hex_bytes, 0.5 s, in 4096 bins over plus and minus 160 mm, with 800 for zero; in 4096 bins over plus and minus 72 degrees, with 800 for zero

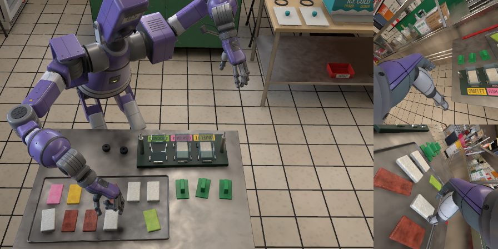R -229 1139 736, 1 93 -37, 100 0 5, 35, tips 14 13 125, 15 81 125, 6 43 74, -10 40 67. L 185 887 1165, 0 100 0, -50 0 87, 96, tips 15 12 123, 21 -106 124, 4 -106 125, -13 -107 122. Base. Camera 2019, 2 70 71, 100 -3 0

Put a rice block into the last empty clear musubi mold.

8B480E971800800800B3880B83F8007FF7CB7FF800800800800800800800800800800800800000800800800800800800800800800800800800800800800
